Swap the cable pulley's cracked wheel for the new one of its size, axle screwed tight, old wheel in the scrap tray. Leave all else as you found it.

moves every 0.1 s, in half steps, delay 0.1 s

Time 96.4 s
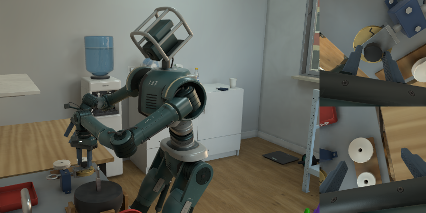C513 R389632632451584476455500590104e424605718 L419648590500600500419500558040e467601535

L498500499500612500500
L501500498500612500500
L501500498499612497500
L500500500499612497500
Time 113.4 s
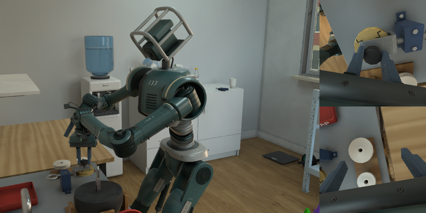C513 R389632632451584476455500590104e424605718 L418646589500600499400500496032e468603536

R501500498 L501458506
R515504486499500502500 L501444503e486458488
R530510470 L502440494501502503500e485434476
R548518450499500502500 L506444473500502507500e501438460
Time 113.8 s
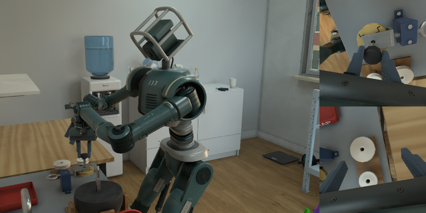C513 R392633629451584475455500589104e424608715 L419636589499600500400499497032e465594533

R559522434498500503500 L513450456499500512500e521458447
R568524425497500505500e489544420 L520454434499500519500e544476435
R570524424497500505500e478520418 L523454419498500525500
R571522423498500506500e468502411 L525454413497500527500
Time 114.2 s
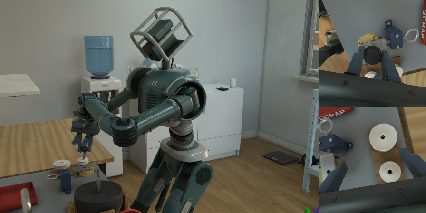C513 R406639614448581474456500590104e421616698 L423625576485599499401485497032e474587519

R569524423e468494404 L524454410497500527500
R566524427498500503500e472488402 L526454411497500527500
R563522432498500503500e477484405 L525452413497500527500
R549518449e485482422 L524454415497500527500
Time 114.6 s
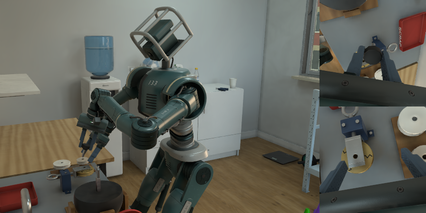C513 R420644598445579473456500590104e415614677 L428615557465593496406465498032e493583504

R533512465499498502500e490484447 L523458419498500525500
R516506484e495492475 L520468439499500519500e581500473
R505502496e499498494 L512478460498500513500
L505488479
